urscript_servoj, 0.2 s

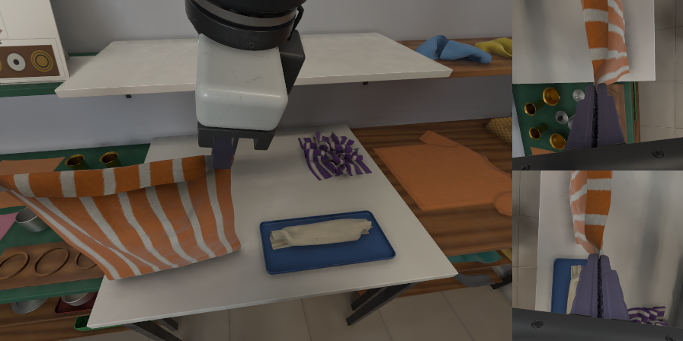R joints 124 23 -82 114 -72 88 8, 363 -6 1186, 32 15 -93, 95 -9 31, 2. L joints 102 71 -57 123 109 -106 -33, 370 277 1185, 31 -15 -94, -95 -1 -32, 3. Torso joints 397. Base. Head -10 45. Camera 150 -14 1368, 70 -12 -71, -17 -99 0
servoj([2.1722, 0.4013, -1.4367, 1.9944, -1.2560, 1.5290, 0.1456]) # right
rq_move(250) # right
servoj([1.7746, 1.2325, -0.9929, 2.1535, 1.8954, -1.8536, -0.5688]) # left
rq_move(250) # left
set_torso([0.397])
set_base([0.000, 0.000, 0.0000])
set_head([-0.1731, 0.7848])

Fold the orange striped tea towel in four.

servoj([2.2143, 0.4055, -1.4135, 1.9501, -1.1877, 1.5494, 0.1102]) # right
rq_move(255) # right
servoj([1.8251, 1.1992, -0.9694, 2.1028, 1.9460, -1.9157, -0.5498]) # left
rq_move(255) # left
set_torso([0.396])
set_head([-0.1717, 0.7857])
